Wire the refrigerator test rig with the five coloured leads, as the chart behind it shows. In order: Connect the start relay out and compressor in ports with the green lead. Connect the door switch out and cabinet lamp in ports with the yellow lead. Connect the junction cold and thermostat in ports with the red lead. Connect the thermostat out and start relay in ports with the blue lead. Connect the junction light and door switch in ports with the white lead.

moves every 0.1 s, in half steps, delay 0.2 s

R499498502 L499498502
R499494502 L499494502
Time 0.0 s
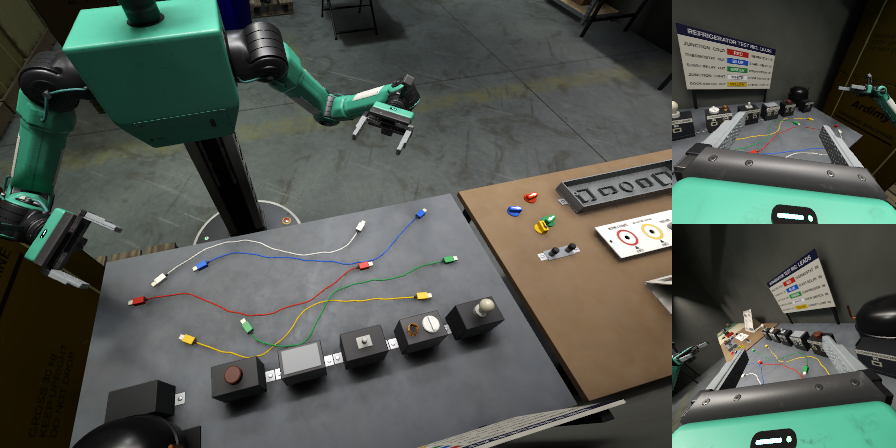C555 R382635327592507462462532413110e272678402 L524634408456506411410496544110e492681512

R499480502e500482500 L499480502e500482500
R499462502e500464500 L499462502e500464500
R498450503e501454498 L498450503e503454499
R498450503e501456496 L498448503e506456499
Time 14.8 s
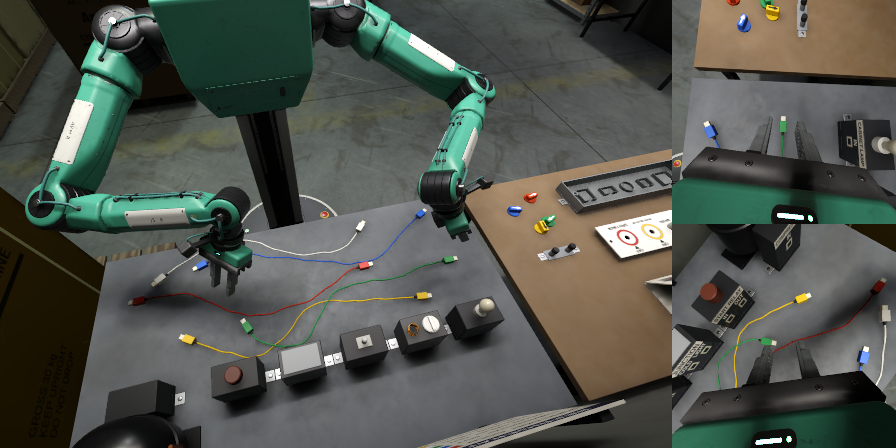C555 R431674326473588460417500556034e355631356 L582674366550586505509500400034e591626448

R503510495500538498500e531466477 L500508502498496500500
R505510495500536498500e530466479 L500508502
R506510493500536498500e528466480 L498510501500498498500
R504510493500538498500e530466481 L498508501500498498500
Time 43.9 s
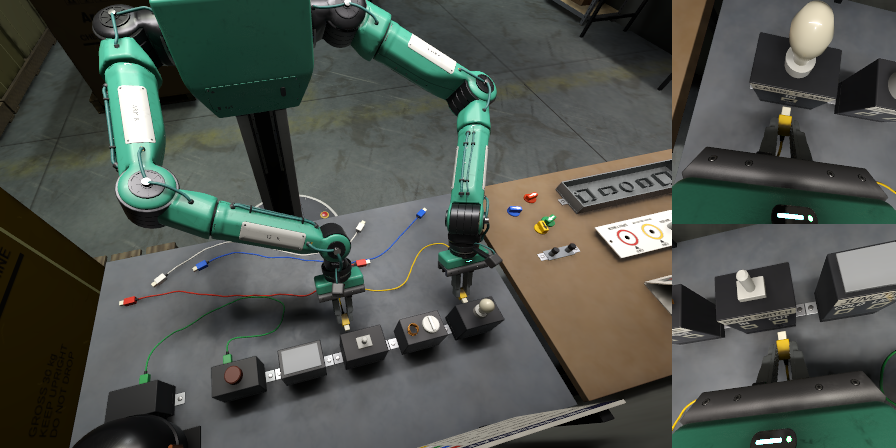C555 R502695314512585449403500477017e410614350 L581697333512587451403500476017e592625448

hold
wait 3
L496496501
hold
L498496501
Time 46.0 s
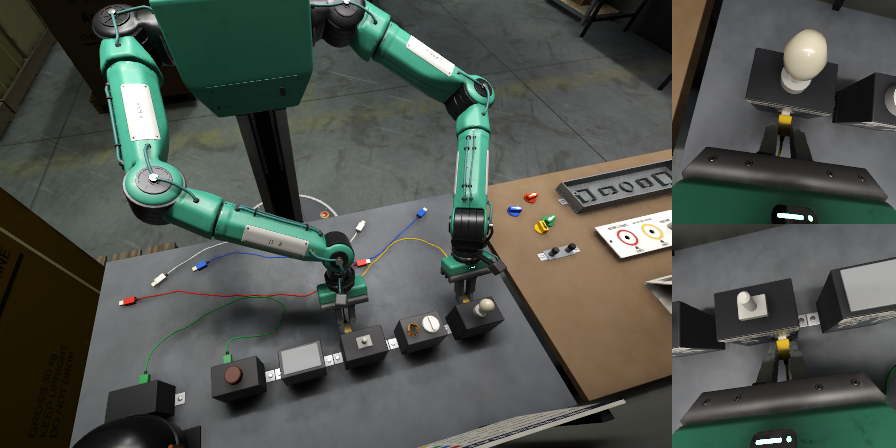C555 R504695308511585449402500478017e414614351 L582696328512587452403500476017e589627443

R506498475 L506498475
hold
hold
R501498486497500497500 L503496488496500499500
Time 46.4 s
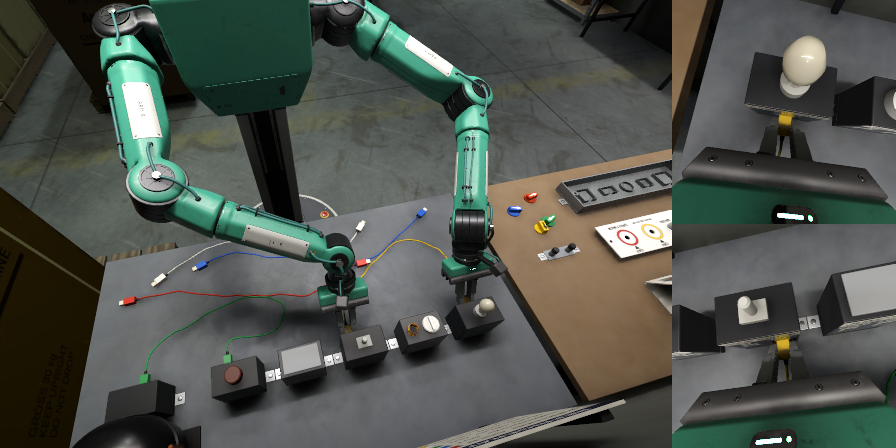C555 R504695307511585449402500478017e415614351 L582696327512586451403500477017e589627442

R500498494499500498500 L501496496500500500500
R498498500 L498496501
R498498501500500500500 L497496503500498498500
R498498501
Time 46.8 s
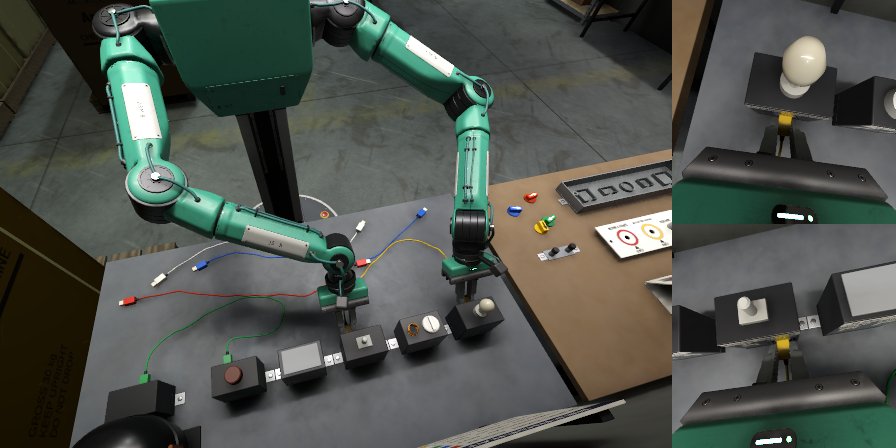C555 R504695307511585449402500478017e413614351 L582696327511587452403500477017e590626443

hold
hold
R498498501500500500517 L497498503500500500517
hold
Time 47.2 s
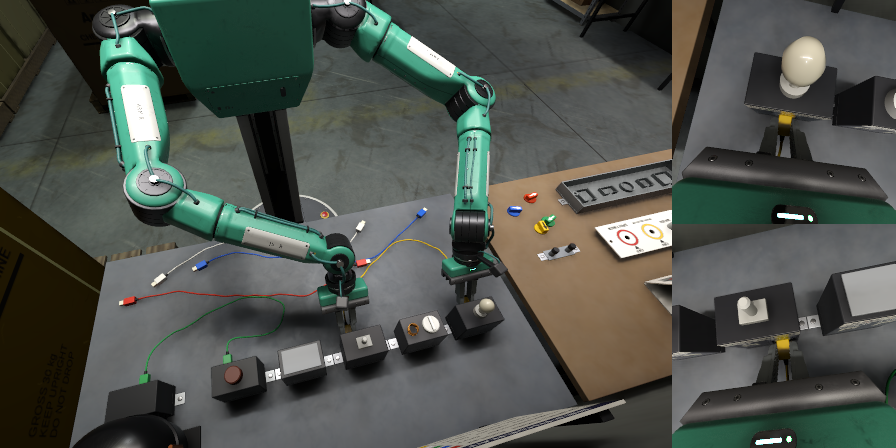C555 R504695307511585449402500478017e413614351 L582696327512587452403500477017e590626443

L497496503
hold
hold
hold
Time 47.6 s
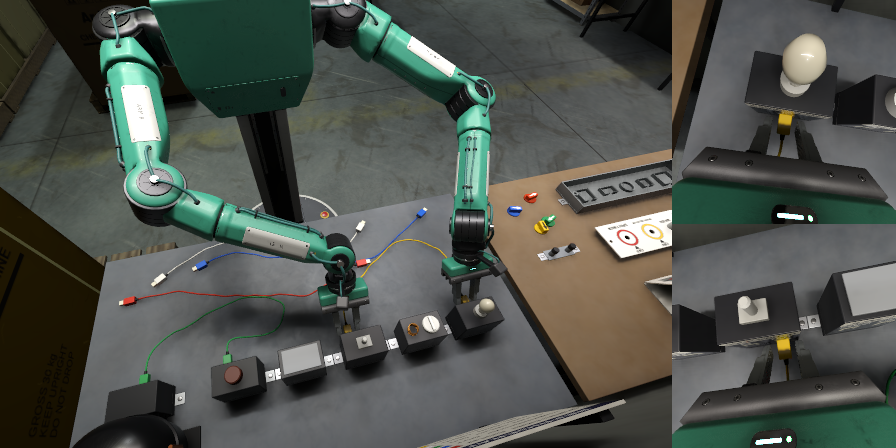C555 R504695307511585449402500478034e414614351 L582696327512587452403500477034e590626444

R495490505 L497490505
R491482510500502498500 L495480511500498500500
R479472518499508498500 L489468518500490500500
R463466524500516500500 L482464524500482500500
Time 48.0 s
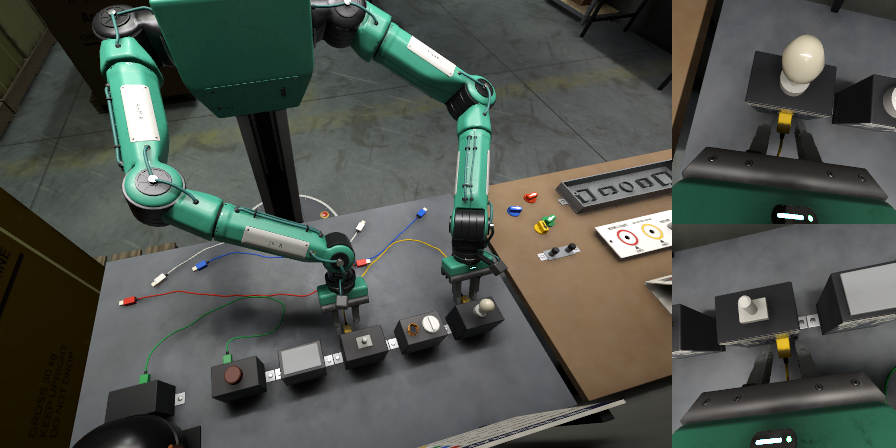C555 R503694308511586449402500479034e412613350 L582694328512587452403500476034e591625445

R438470524500522500500 L472468528500476500500
R416478523500528500500 L462476530500472500500
R399488518500530500500 L454486526500470500500
R389496516502530500500e430490485 L451494523500468500500
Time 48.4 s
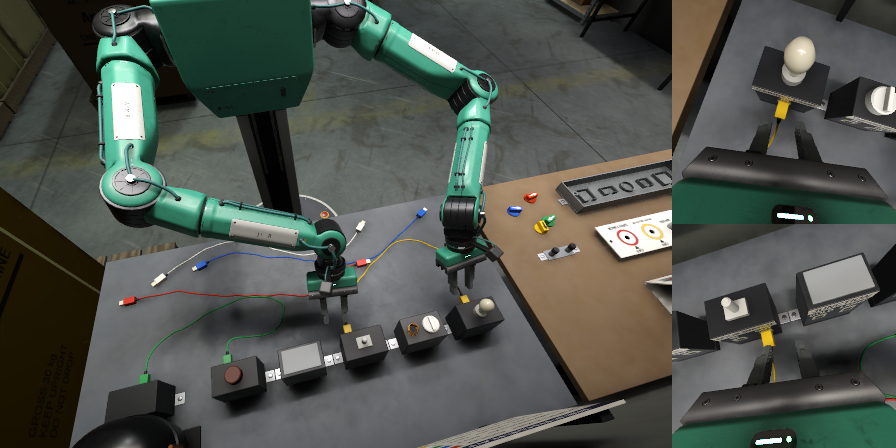C555 R492688313503585448400500494034e403610347 L576688334519587455408500460034e592624447

R387500515502530500500e429494489 L451498523500468498500
R387500515500530500500 L453496523499470498500
R387500517500530500500 L451498523498470500500
R387500517502530500500 L451498523500468500500
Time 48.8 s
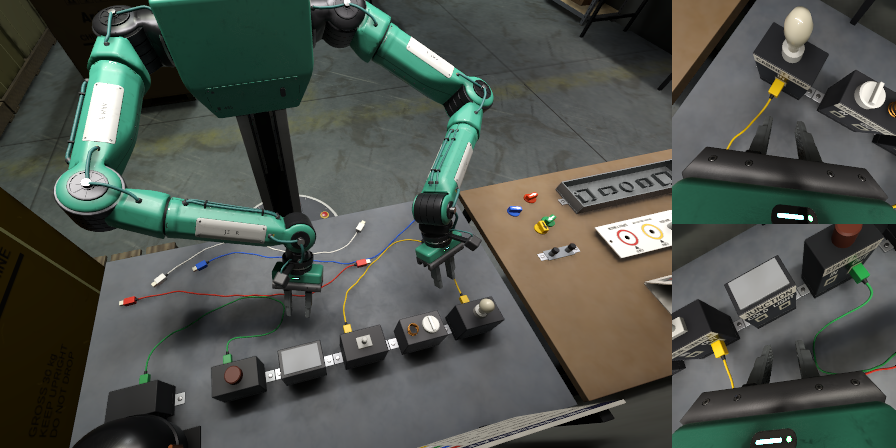C555 R468687316492585448401501516034e386608344 L566688339530587460420500440034e589629444

R387500515502530500500 L451498523500468500500
R385500515502530500500 L451498523500470500500
R387500515502530500500e421494509 L451498523500470500500
R389500516500528500500 L451498523500470500500
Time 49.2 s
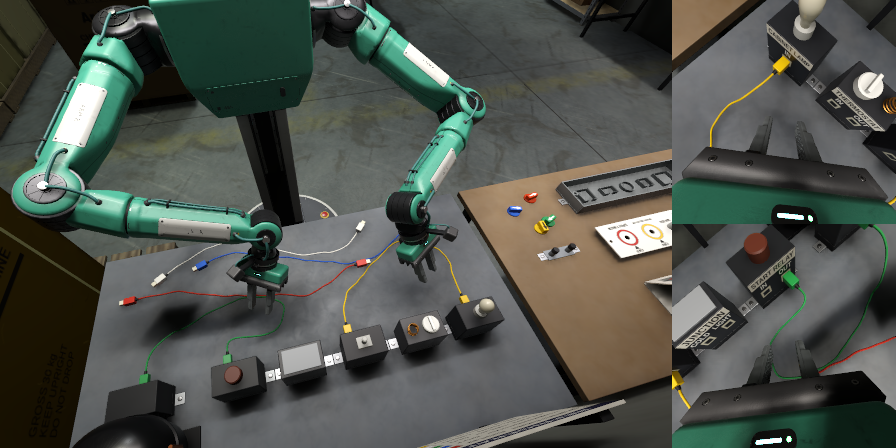C555 R444687320481586452407501537034e368609345 L556688344538587468436500423034e584634440

R387498515500530502500 L451498525502468500500
R389498516502530500500 L453498525502468500500
R389498516502530500500 L451498523500470500500
R389500516500530500500 L451500523500470500500
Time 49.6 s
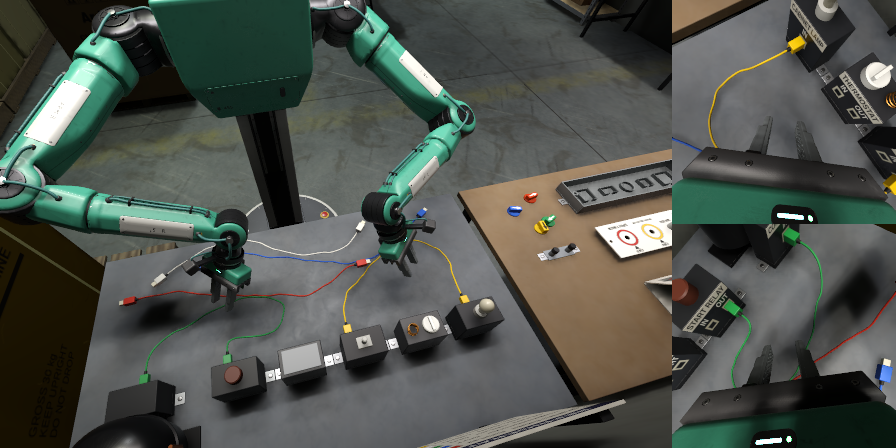C555 R420687323471586458418500557034e350608349 L546688348544587478455500410034e578640434

R388500518500530500500e424488533 L451498523500470500500
R389500516500528500500 L451498523500470500500
R391498516500528500500 L453500525500470500500
R388498518502530500500 L453500525500470500500e471506466
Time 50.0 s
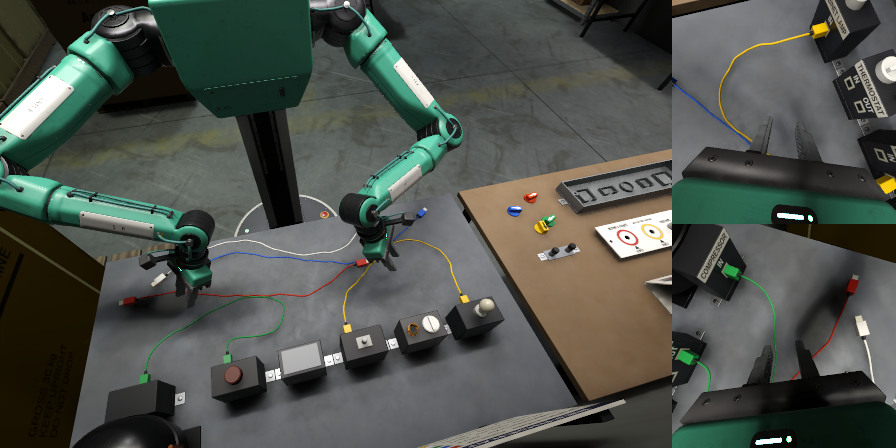C555 R397687327463586465432501573034e332605356 L535688353548587488476500403034e570646429

R389498516502530500500 L451498523500470500500e493464445
R391500514500530502500 L453498521500470500500e504442435
R397506516500528502500 L458506520500468500500e495452443
R405512516500528500500 L460514521500468500500e486470455
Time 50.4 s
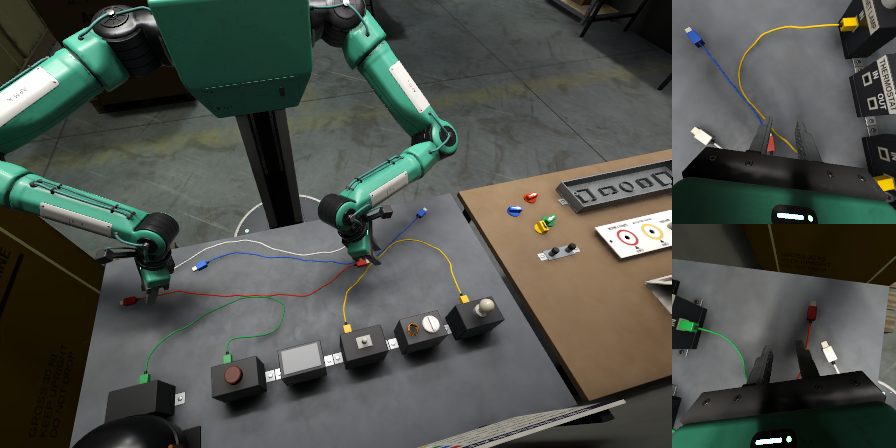C555 R373687330456586474450500586034e316603368 L525688358549587499499500400034e567642419

R427520513500528500500 L467520517500470502500e481492470
R450526510500526500500 L480526514500474502500e482504483
R474522506500518500500 L490526508501482502500e488504489
R493514502500508500500 L499518504500492500500e494498492
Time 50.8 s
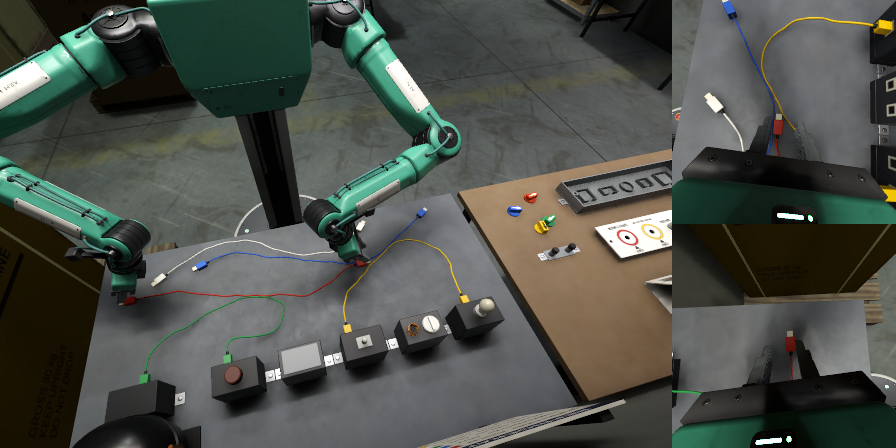C555 R356692333452586484468500595034e308602375 L518692361548587510521500402034e564639413

R501508502 L501508502500496500500e497496495
hold
L500498502
hold
